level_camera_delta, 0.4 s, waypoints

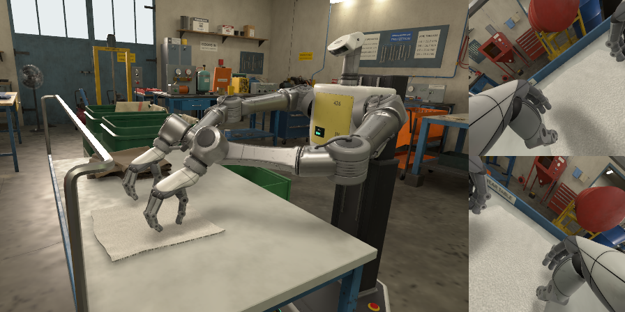R -271 385 914, -2 100 -1, -85 -3 -53, 43, tips 14 21 134, 25 80 135, 6 80 135, -11 81 131. L -158 382 729, -3 100 -2, 85 3 53, 43, tips 14 -21 134, 25 -80 135, 7 -81 135, -11 -81 131. Base. Camera 1236, 1 26 96, 100 -4 0

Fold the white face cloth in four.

R490530498499501501501t500500500m500500500 L494535498500500500501t500500500i500500500m500500500r500500500 B500500500
